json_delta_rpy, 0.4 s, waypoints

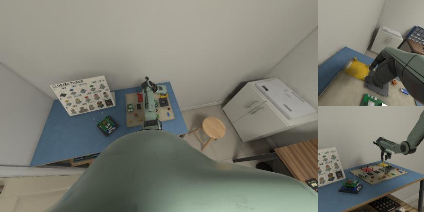R 736 -163 91, 28 -1 -96, -1 -100 1, 12, tips 19 35 149, 20 78 150, 8 52 89, -13 48 80. Base. Camera 98 -14 899, 52 -11 -85, -20 -98 0

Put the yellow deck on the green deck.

{"arm": {"position": {"x": -0.2, "y": 0.1, "z": -25.8}, "rotation": {"roll": 0.6, "pitch": 0.4, "yaw": 0.0}, "thumb": {"thumb_x": 0.1, "thumb_y": 0.0, "thumb_z": 0.0}, "index": {"index_x": -0.2, "index_y": 0.2, "index_z": 0.0}, "middle": {"middle_x": 0.0, "middle_y": -0.1, "middle_z": 0.0}, "ring": {"ring_x": 0.0, "ring_y": -0.1, "ring_z": 0.0}}}
